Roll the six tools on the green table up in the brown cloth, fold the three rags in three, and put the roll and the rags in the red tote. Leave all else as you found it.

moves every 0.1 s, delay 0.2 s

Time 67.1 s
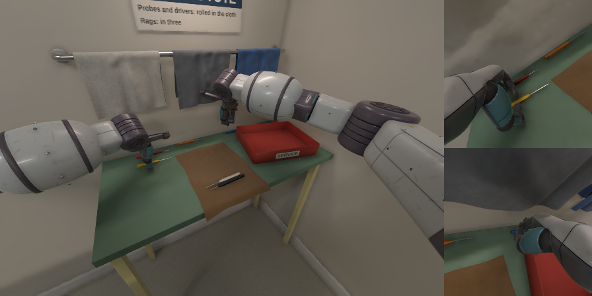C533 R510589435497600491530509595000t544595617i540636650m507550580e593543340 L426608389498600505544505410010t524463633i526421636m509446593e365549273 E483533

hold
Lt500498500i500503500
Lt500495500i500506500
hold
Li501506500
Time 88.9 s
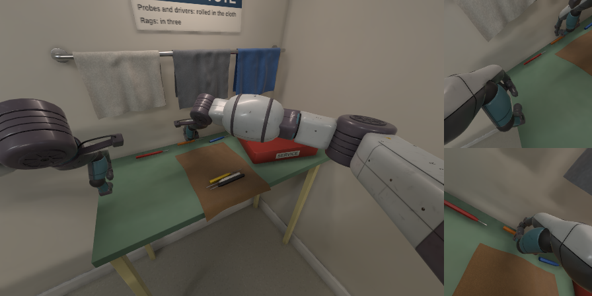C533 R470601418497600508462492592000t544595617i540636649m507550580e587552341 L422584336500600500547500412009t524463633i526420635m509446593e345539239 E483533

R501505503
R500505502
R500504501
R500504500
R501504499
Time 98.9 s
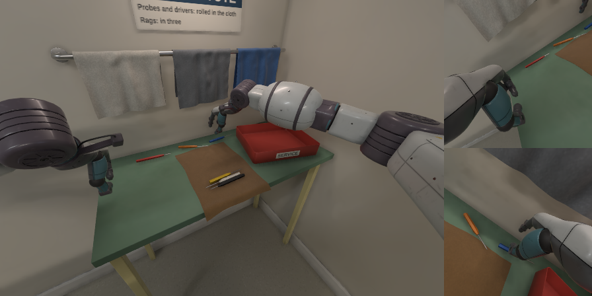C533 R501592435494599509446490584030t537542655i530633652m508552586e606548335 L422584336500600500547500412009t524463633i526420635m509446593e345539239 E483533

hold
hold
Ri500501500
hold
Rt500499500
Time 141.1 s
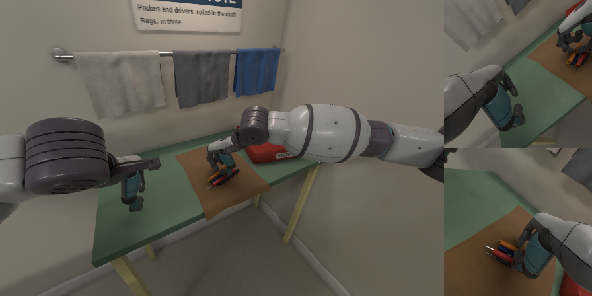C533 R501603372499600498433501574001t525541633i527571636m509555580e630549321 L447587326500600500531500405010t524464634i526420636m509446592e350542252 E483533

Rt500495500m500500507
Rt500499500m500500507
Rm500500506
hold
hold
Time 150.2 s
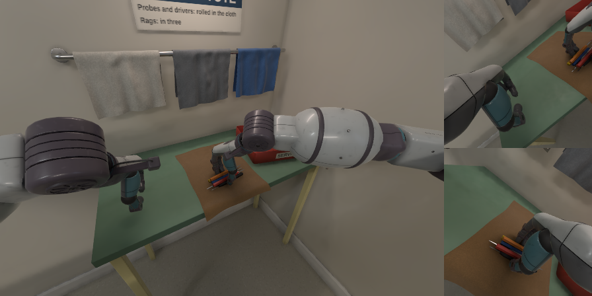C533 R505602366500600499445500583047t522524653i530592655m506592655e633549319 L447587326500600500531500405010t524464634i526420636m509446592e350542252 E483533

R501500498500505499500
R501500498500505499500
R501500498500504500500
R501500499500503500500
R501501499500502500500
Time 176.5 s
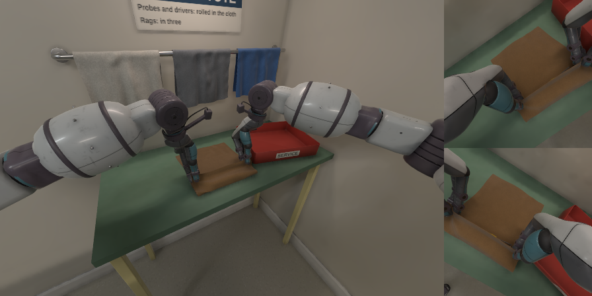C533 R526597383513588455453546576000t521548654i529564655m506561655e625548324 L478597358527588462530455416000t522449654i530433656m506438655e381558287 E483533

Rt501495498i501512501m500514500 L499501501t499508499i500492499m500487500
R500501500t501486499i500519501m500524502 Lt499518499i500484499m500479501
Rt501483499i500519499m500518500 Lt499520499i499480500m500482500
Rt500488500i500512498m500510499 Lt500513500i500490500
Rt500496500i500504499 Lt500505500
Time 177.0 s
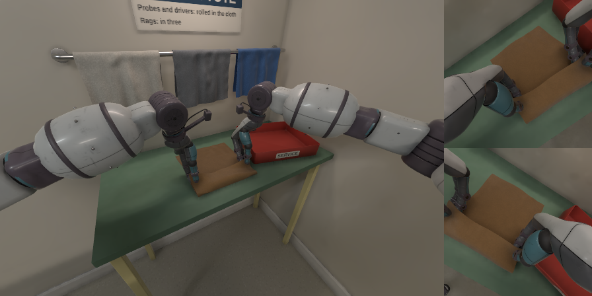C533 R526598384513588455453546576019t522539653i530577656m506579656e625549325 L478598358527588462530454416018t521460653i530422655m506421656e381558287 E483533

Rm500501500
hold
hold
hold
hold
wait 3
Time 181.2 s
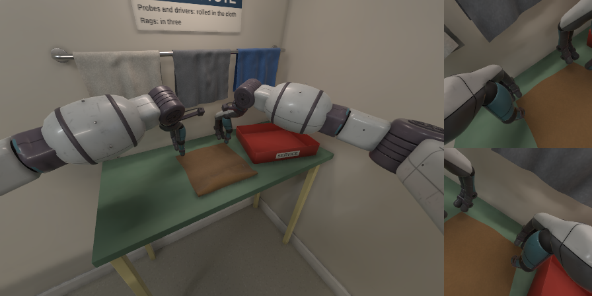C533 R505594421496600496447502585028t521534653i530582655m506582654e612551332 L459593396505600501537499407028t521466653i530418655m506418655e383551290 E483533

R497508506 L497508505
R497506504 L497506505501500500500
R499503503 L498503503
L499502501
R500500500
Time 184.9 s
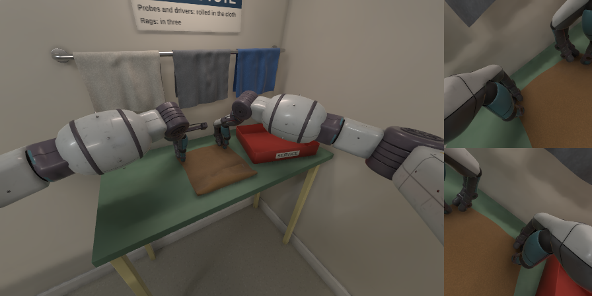C533 R504602423499600502445498583011t521540654i530570655m506572655e611556332 L459603398499600503534503406008t522459653i530432655m506430654e385554291 E483533

Rt500508499i500493499m500495500 Lt500495500i500505499m500505500
Rm500495500 Lt500494500m500505500
Rt500507500m500495500 Lt500494500m500505500
Rt501507499m500495499 Lt500493500m500503500
Rt501505499i500497499m500499500 Lt500492499
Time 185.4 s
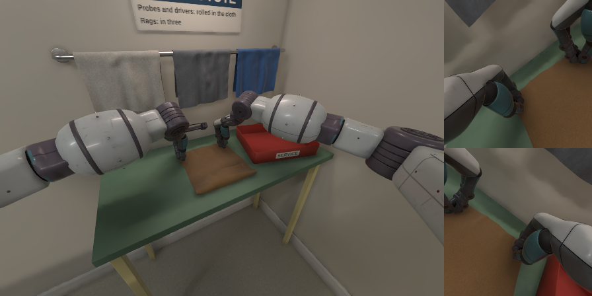C533 R504603423499600502445497583000t521547654i530563655m506564655e611556332 L459603398499600503534503406000t522453654i530438655m506438654e385554291 E483533

Rt501509497i500495498m500499499 Lt500494498i499503499
Rt501512496i499492497m500498499 Lt501490497i499506498m500502499
Rt501512496i499492497 Lt501489496i499508497m500503498
hold
hold
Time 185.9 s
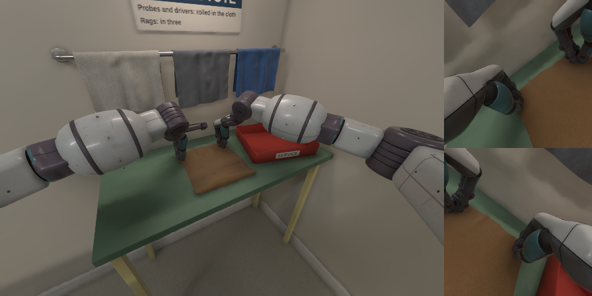C533 R504603423499600502445497583000t521550654i530563655m506561654e611556332 L459603398499600503534503406000t521450654i530436655m506440654e385554291 E483533

hold
hold
hold
hold
hold
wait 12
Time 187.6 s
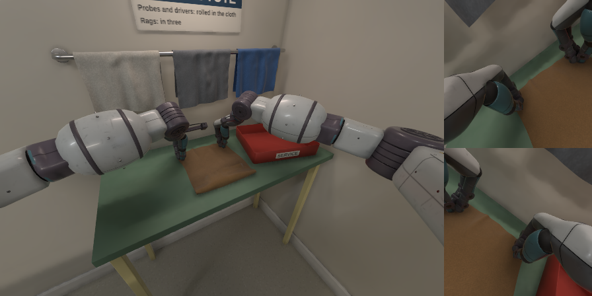C533 R504603423499600502445497583000t521550654i530563655m506561654e611556332 L459603398499600503534503406000t521450654i530437655m506440654e385554291 E483533

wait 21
R500503501
R500502501 L500500501
R500500501499500500500 L500498500
R500498500i500492497m500499499 L500496500499500500500i500507498
R500496500499500499500t501499499i500503500m500509501 L501494500498500500500t501501499i500497500m500491501
R500494499499500499500t501479501i500523503m499525502 L501494500498500499500t500521501i500481502m499476502
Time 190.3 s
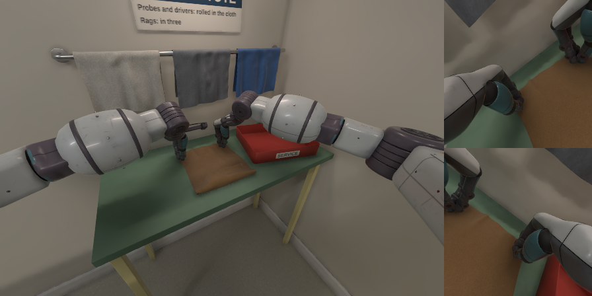C533 R504602423499600501445498583000t520550654i530563655m506561654e611556332 L459602397499600503534503406000t521450654i530436655m506440654e385554291 E483533

R500494499499500499500t501469501i501532501m500536502 L501495499t501530501i500465500m500467502
R500496500t500469500i500527500m500525500 L500497499t500530500i500469499m501469500
R500498500i499518498m501516499e499495501 L500498500499500500500i500481498m501481499
Ri499509498 Li500492499
Rm500504499 Lt500503499
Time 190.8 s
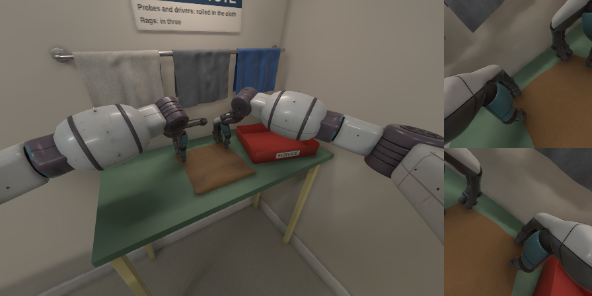C533 R504600422500600500445500583056t521519654i531594656m505596655e610554333 L459600397500600501534501406056t521480654i530404656m506403655e385553291 E483533

hold
hold
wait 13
R500501500 L500501500
R500502500 L500502500
R501503500 L500503499
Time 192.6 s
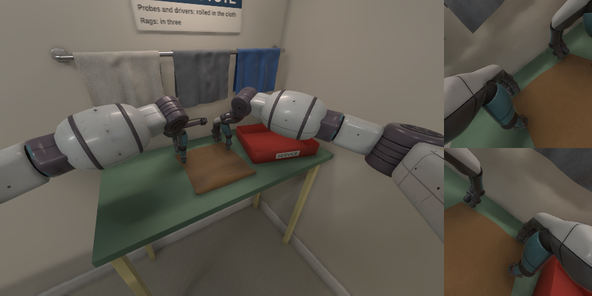C533 R504600422500600500445500583067t521514654i530601654m506601654e610554333 L459600397500600500534500406066t521485653i530399655m506399655e385553291 E483533

R501504500 L500503499
R500504500 L500504499
R500504500 L499504500
R500504500 L499504500e498499499
R501504500 L499503499e498498499
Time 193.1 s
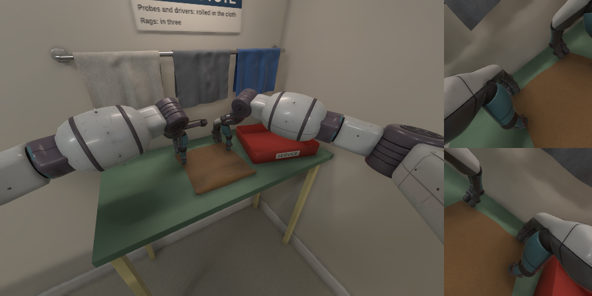C533 R504602422500600500445500583067t521514654i530601654m506601654e611555332 L459602397500600500534500406066t521485653i530399655m506399655e385554291 E483533

L500502499
R501502500 L500502500
R500502500
hold
Rt500501499
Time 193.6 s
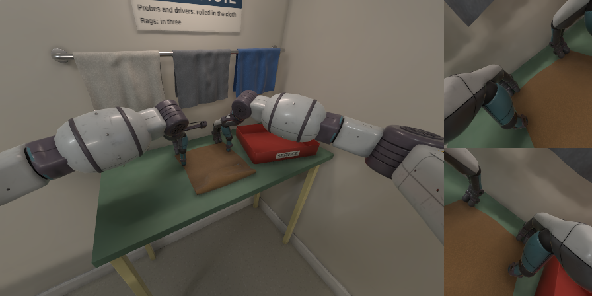C533 R504603422500600500445500583067t521514654i530601654m506601654e611555332 L459603397500600500534500406066t521485653i530399655m506399655e385554291 E483533

hold
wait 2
R500502499t500499501m500500501 L501500500501500500500
R500503499500500500500 L501501500
Rt500502500i500498500m500498500 L501502499t500498500i500502500m500502500
R501504499500500501500t501504500m500499500 L501502499501500501500t500496500m500501500
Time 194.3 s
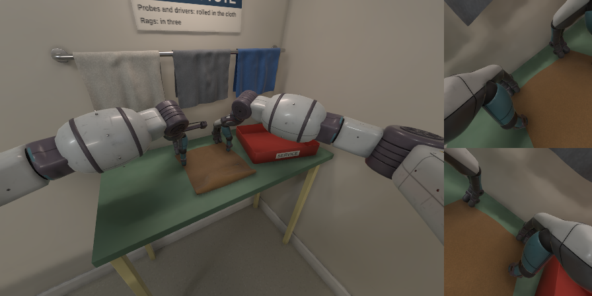C533 R504603422500600501445499583066t521515653i530601654m506602655e611555332 L459603397500600501534501406066t521485653i530399655m506399655e385554291 E483533

R501504500501500501500t501510499i500494500m500497499 Lt500491499i500505499m500503499
Rt501516498i500491499m500495499 Lt501487499i500507499m500504499
Rt501512499 Lt500502500i500499500m500501500
Rt500506500m500497500 Lt500505501i500498501m500500501
Rt500499501i500501501 Lt500507501i500498500
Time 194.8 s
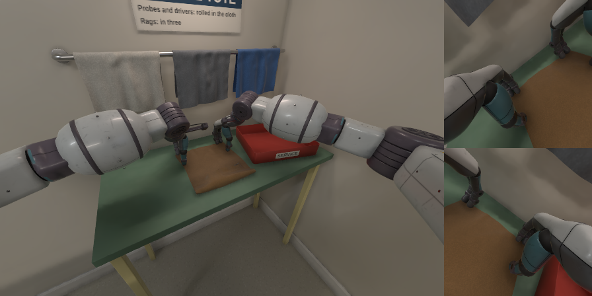C533 R505603422499600501445499583049t522526652i530593654m506597654e612556332 L459603396499600502534502406052t522476652i530405654m506402654e385554291 E483533

Rt500494501i500504501m500501501 Lt500505501
Rt500491501i500506501m500502501
Rt500490501
R500504500t500491501i500503500
Rt500492501
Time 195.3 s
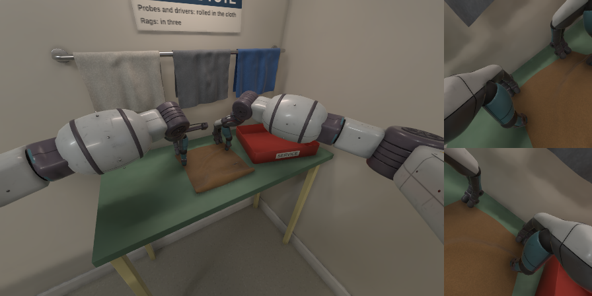C533 R504603422499600501445498583052t521524653i530596655m506597655e612556332 L459603396499600502534502406060t521483654i530402654m506402655e385554291 E483533

Rt500493501
Rt501494500 Lt501501500
Rt501495500 Lt501500499
Rt501500500i500498500m500499500 Lt501499499i500501500m500502499
Rt501504500 Lt500498499
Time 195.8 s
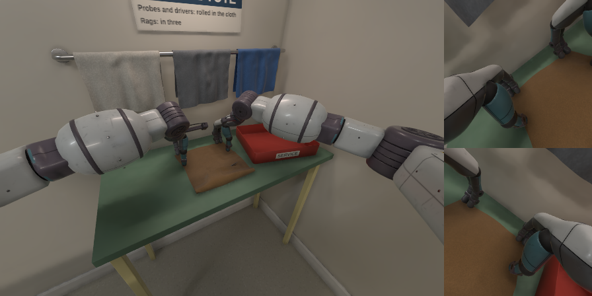C533 R504603422499600501445499583059t521518653i530598655m506597655e611556332 L459603396499600502534502406061t521483654i530402654m506402655e385554291 E483533

Rt501511499i500494499m500496499 Lt501491500i500505500m500503500
Rt501518498i500490499m500494499 Lt501484499i500509499m500505499
Rt501517498i500491499m500494499 Lt500500501i499500500m500500501
Rt501508499m500496500 Li500496501
Rt500502500i500498500m500497500 Lt499507501i500497501m500500501
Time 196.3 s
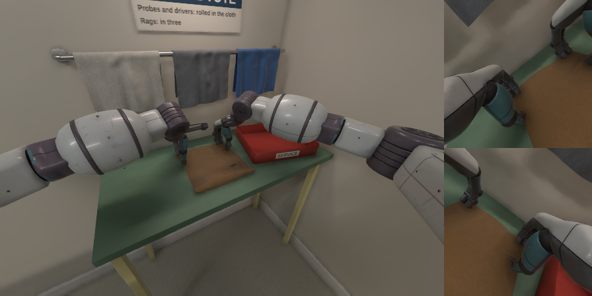C533 R504603422499600501445499583038t522532652i530588654m506591654e611556332 L459603396499600502534502406045t522473653i530409654m506406654e385554291 E483533

Rt500497501i500501501m500500501 Lt500504500
Rt499492502i500505501m500503501
Rt499489502i500507501m500505501
Rt500489501i500506500m500504500
Rt500489501
Rt500490501i500501500
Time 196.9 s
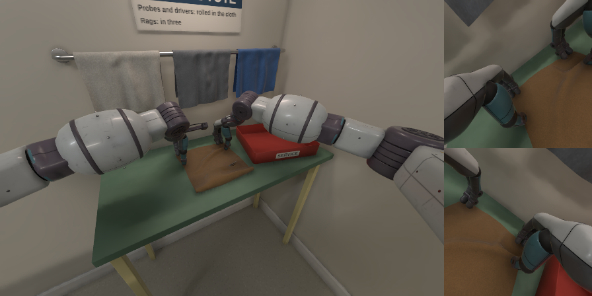C533 R504603422499600501445498583041t521530653i530591655m506592655e612556332 L459603396499600502534502406053t521479653i530406655m506406655e385554291 E483533

hold
Rt500493500 Lt500500501
hold
Rt501500500i500498500m500498500 Lt500499500i500502499m500502499
Rt501505500m500499500 Lt500496499i500503499
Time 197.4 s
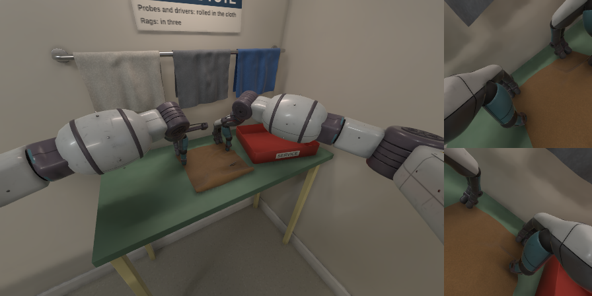C533 R504603422499600501445499583053t521520653i530594655m506594654e611556332 L459603396499600502534502406052t521479653i530406655m506406655e385554291 E483533

Rt501512499i500494499m500497499 Lt501490498i500507499m500504499
Rt501518498i500490499m500495499 Lt501485498i500509499m500505499
Rt501517497i500491498m500495499 Lt500502501i500498501m500499501
Rt501509499i500495500m500496500 Lt499508501m500497501
Rt500501500m500497500 L500501501t499511502
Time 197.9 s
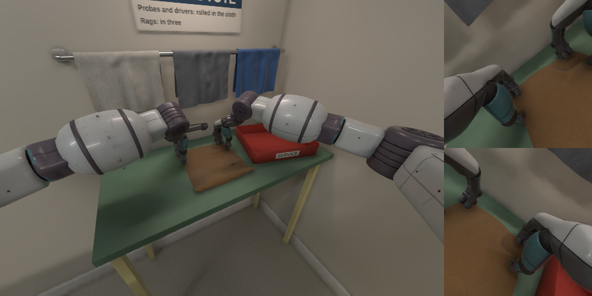C533 R504603422499600501445499583034t522533652i530585654m506589654e612556332 L459603396499600502534502406035t522468652i530414653m506411654e385554291 E483533

Rt500497502i500501501 Lt500508501
Ri500501500m500498500
Rt499496501
Ri500500501m500499501
hold
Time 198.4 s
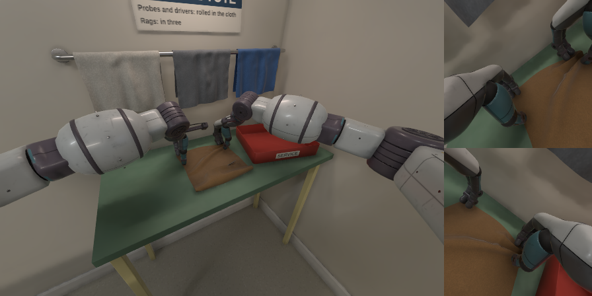C533 R504603422499600502445498583026t522538652i530583654m506585653e612556332 L459603396499600502534502406050t521478654i530408655m506408655e385554291 E483533

Rt500496501 Lt500501500
Rm500499500
Lt501500500
L500500501
Rt500499501m500499500 L500499501
R501503500t500503500i500497499m500498500 L501496502t501499500
R501503499t501508498i500494498m500496499 L501493502t500499500i500499500m500499500
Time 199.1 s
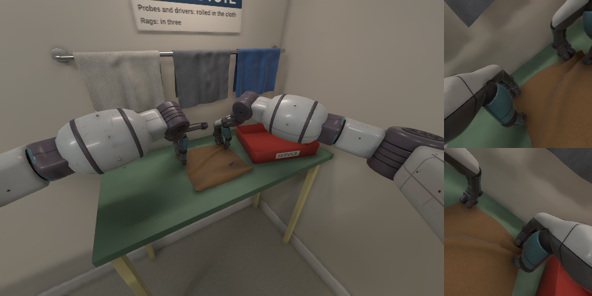C533 R504603422499600502445498583028t522535652i530583655m506584654e612556332 L459603397499600502534502406050t522478654i530408655m506408655e385554291 E483533

R502503498t501511498i500492498m500495499 L500493503
R502503498i500494499 L498496505
R502502498t500506499 L497499507
R502501498t500505499i500497500m500497500 L497500509
R503501498i500497500 L497501509
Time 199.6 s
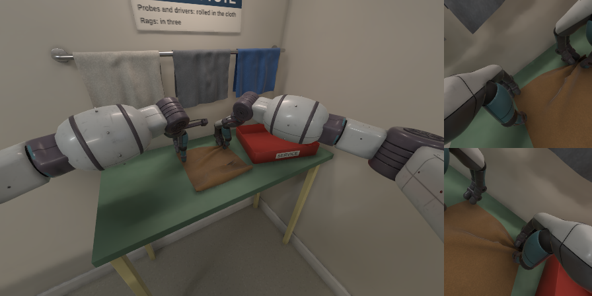C533 R505603421499600501445498583010t523546651i530574652m506578653e613556331 L459600399499600502534502406050t522478654i530407655m506407655e386553292 E483533

R503501497t500503499i500497499m500497499 L498501508
Rt500503499i500497499m500497499 L498502506
R500501498m500498500 L499504503
Ri500498500 L499506501e499499499
Rt500502500m500499500 L500506500
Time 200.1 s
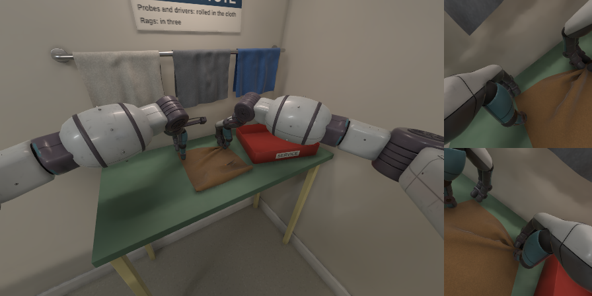C533 R506603420499600502445498583002t523550650i530571652m506574652e614556330 L458601402499600502534502406050t522478654i530407655m506407655e387553292 E483533

Rt500503500i500498500 L500505500
Ri500497500m500498500 L500505500
Rt500504499
R500501500i500496499m500498500 L500502500
Rt500505499i500496499m500498500 L500502500
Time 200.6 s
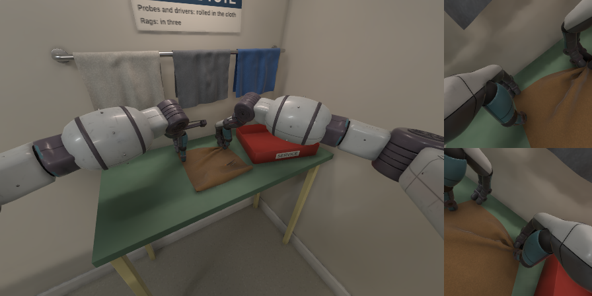C533 R506603420499600502445498583000t523550650i530570653m506572653e614556330 L458603402499600502534502406050t522478654i530407655m506407655e387553293 E483533

hold
Ri500495499m500498500
Rt500506498
Ri500494498m500498499 Lt500498500i500502500m500502500
Rt500507498 L500502500t500496499i500503499
Lt500498500i500502500
L500502499t500499500
L500502498t500494499i500504499m500502499
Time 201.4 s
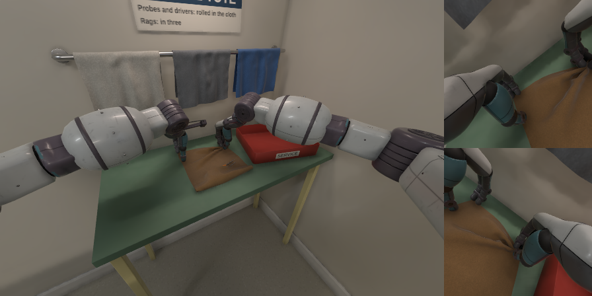C533 R506603420499600502445498583000t522550651i530569653m506569652e614556330 L458603402499600502534502406046t522475653i530409654m506409655e387554293 E483533

Rm500498500 L501502498t500489498i500508499m500504499
L501502498t501486498i500509499m500505499
L501501498i500507499m500505499
L500501498t499506502i500498501m500499501
L500501498t499505502i500498501m500501501
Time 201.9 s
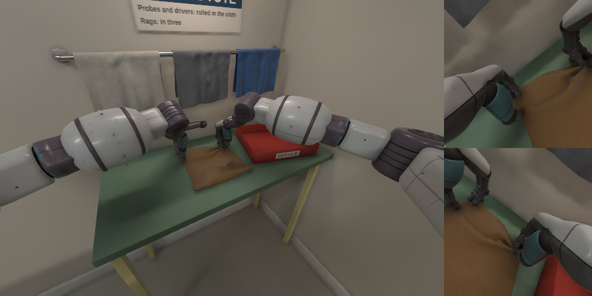C533 R506603420499600502445498583000t522550651i530569653m506569653e614556330 L458604401499600502534502406025t523462651i530419653m506414653e386554292 E483533

L501501498i500498501m500499501
Lt500496499i500504499m500502499
Lt501490498i500508499m500504499
Lt500503500i500499500m500503500
L500501500t499507502
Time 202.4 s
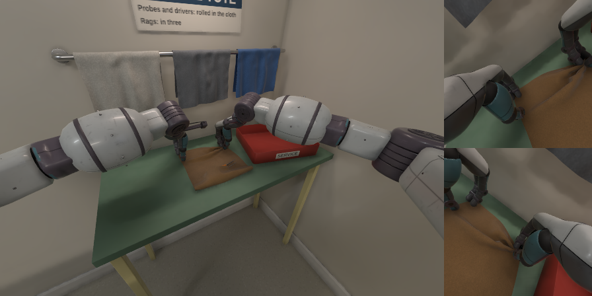C533 R506603420499600502445498583000t522550651i530569653m506569653e614556330 L458603400499600502534502406026t522463652i530419654m506414654e386554292 E483533

Lt499510502
Lt499508502
Lt500506501
hold
hold
hold
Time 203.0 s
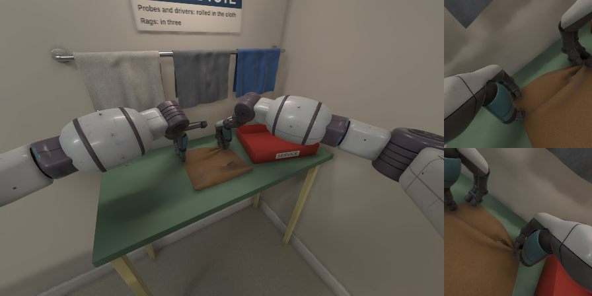C533 R506603420499600502445498583000t522550651i530569653m506569653e614556330 L458603400499600502534502406032t521469654i530417654m506417654e386554292 E483533

L501500500t501502500
L501498500
L501495500
L501492500i500498500m500497500
L501493500t500503499i500494500m500494500
L502495500t500506499i500491500m500491500
L502498499t500509500i500490500m500490500
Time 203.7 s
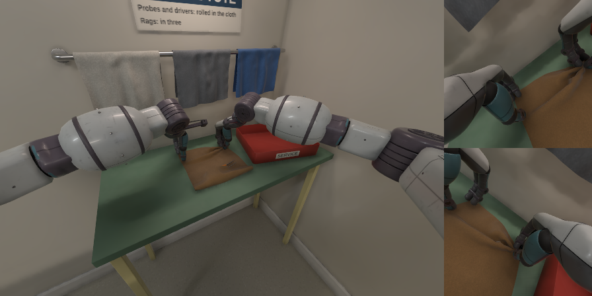C533 R506603420499600502445498583000t522550651i530569653m506569653e614556330 L459601400499600502534502406035t522471654i530415654m506415654e386553292 E483533

L502499499t500511500i500489500m500489500
L501500499t500511500i500489500m500489500
L502500499t500511500i500489500m500489500
L502500499t500511500i500490500m500490500
L502500499t500511500i500490500m500490500
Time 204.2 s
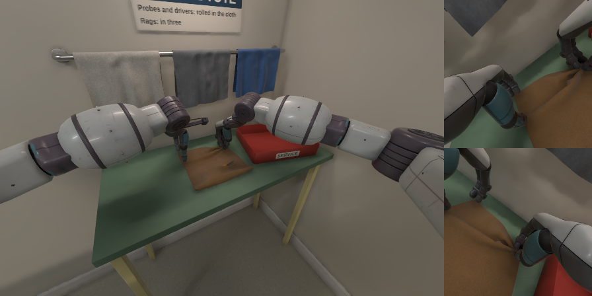C533 R506603420499600502445498583000t522550651i530569653m506569653e614556330 L460600399499600502534502406067t521485653i530398654m506398654e386553292 E483533

L501501499t500511500i500490500m500490500
L501501499
L502501499m500496500
L502500499
L502500499
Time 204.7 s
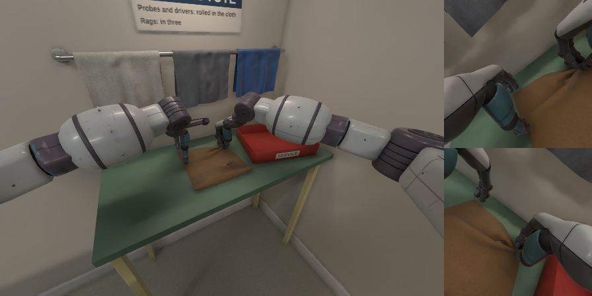C533 R506603420499600502445498583000t522550651i530569653m506569653e614556330 L461600398499600502534502406097t521501653i530384654m506384654e387553292 E483533

L501500499
L501500499499500499500
L502500499
hold
L502500499
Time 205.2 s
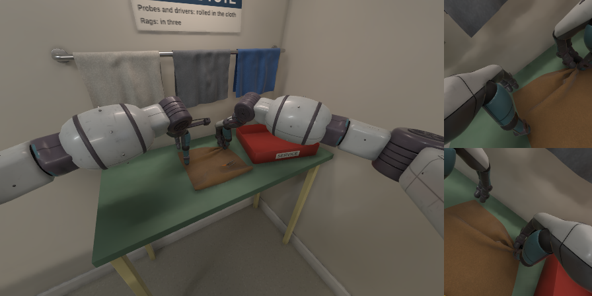C533 R506603420499600502445498583000t522550651i530569653m506569653e614556330 L461600398500600501534501406098t521502653i530383654m506383654e387553292 E483533

L502500499
Le499496500
L502501499
Rt500508498 L501500499
L502500499
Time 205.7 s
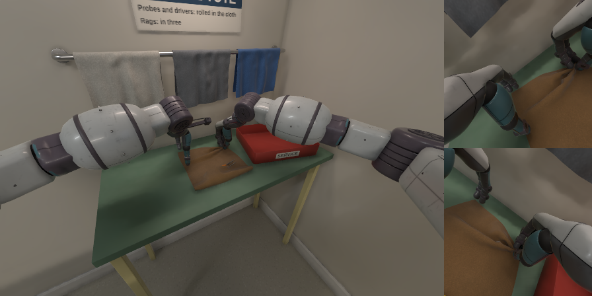C533 R506603420499600502445498583000t522550651i530569653m506569653e614556330 L462600397500600501534501406098t521502653i530383654m506383654e387552293 E483533

Ri500493498
L502500499
Rm500498499
Rt501508497
hold
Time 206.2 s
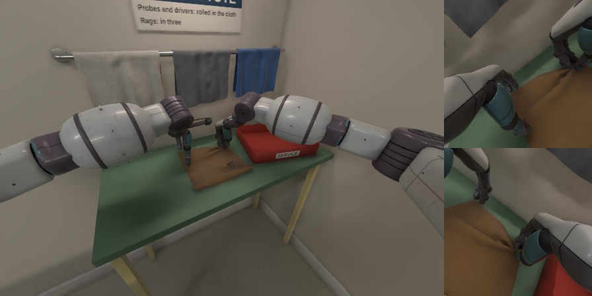C533 R506603420499600502445498583000t522551652i530569654m506569653e614556330 L463599396500600501534501406098t521502653i530383654m506383654e387552293 E483533

hold
L500502501
L500503501
L499505501
L499505501
L499506502
L499506502t500498500i500502500m500502500
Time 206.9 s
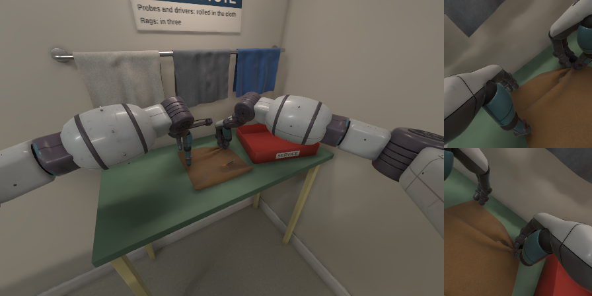C533 R506603420499600502445498583000t522550652i530569654m506568653e614556330 L463601397500600501534501406098t521502653i530383654m506383654e387553293 E483533

Ri499493498 L499506502t500496500i500503500
L499505501t500498500i500502500
L500504500t500498500i500502500
L500502499t500495500i500504500m500502500
L501501499t500498500i500502500
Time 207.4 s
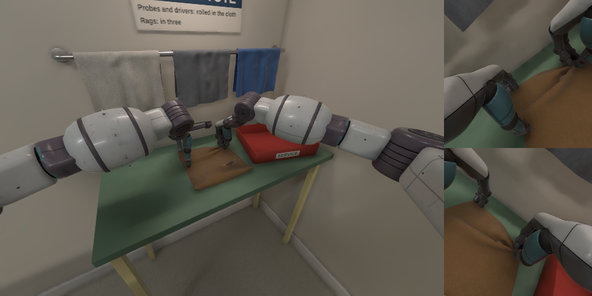C533 R506603420499600502445498583000t522550652i530569654m506568653e614556330 L463603397500600501534501406093t521499653i530386654m506384654e387554293 E483533

L501501498t500496500i500503500m500505500
L501501498i500503500m500501500
L501501498t500491500i500507500m500502500
L501501498t501485500i500510500m500504500
L501501498t501484500i500510500m500506500
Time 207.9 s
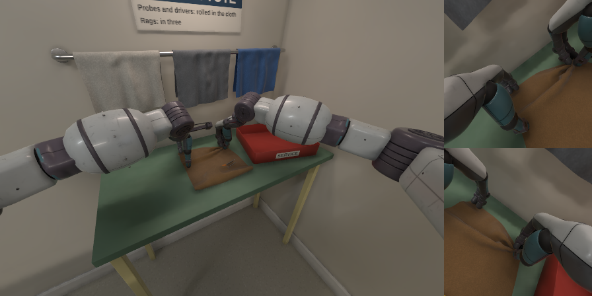C533 R506603420499600502445498583000t522550652i530569654m506568653e614556330 L463603396500600501534501406085t521495653i530390654m506388654e387554292 E483533

Lt501486500i500509500m500508500
L500502499i500507500m500507500
L500502498t500496500m500506500
L501502498i500503500m500504500
L501502498t499502500i500499500
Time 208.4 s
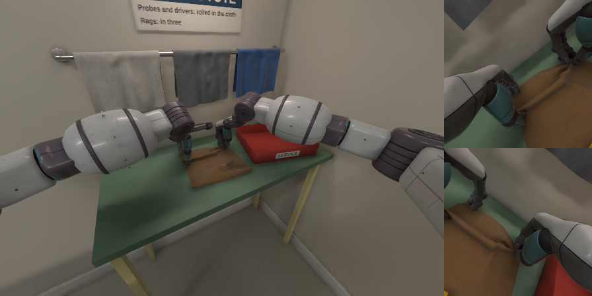C533 R506603420499600502445498583000t522550652i530569654m506568653e614556330 L464603395500600501534501406054t523476653i530405654m506397654e387555292 E483533

Lt499505500i500497500m500502500
L501502498t499508500i500495500m500501500
L501502498t499505500i500498500m500502500
L501501498t499504500
L501501498m500502500
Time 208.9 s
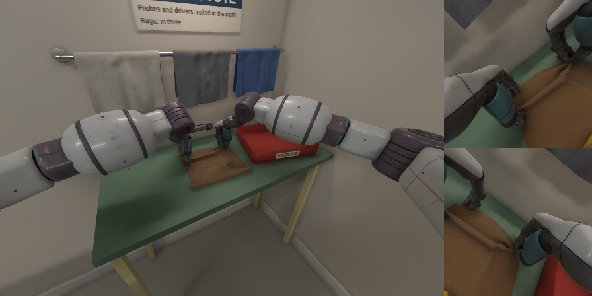C533 R506603420499600502445498583000t522550652i530569654m506568653e614556330 L464603394500600501534501406057t522479653i530403654m506401654e386555292 E483533

hold
L501501499
L501501499
Lt500502501
hold
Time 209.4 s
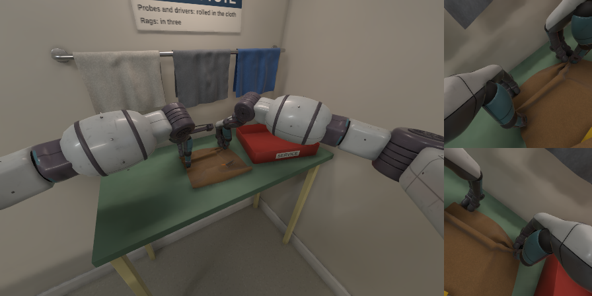C533 R506603420499600502445498583000t522550652i530569654m506568653e614556330 L464603393500600501534501406058t521481653i530403654m506403654e386555292 E483533

hold
Lt501501500
Lt501500500
hold
hold
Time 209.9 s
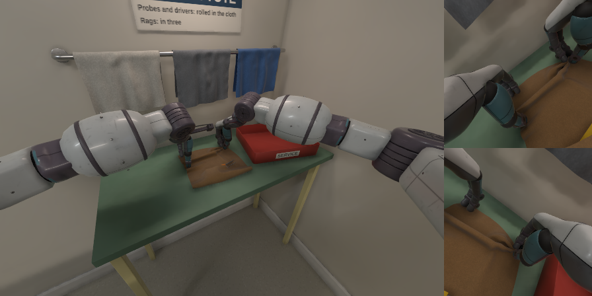C533 R506603420499600502445498583000t522550652i530569654m506568653e614556330 L464603393500600501534501406059t521482654i530403654m506403654e386555292 E483533

Li500499500m500499500
L499501500499500500500
L499501500498500500500
L498501500498500499500t500498499i500501500m500502500
L498500500498500499500t500496499i500502500m500501500
L498500501498500499500t500491499i500506500m500503500e499496500
L498500502t501486498i500509499m500504499
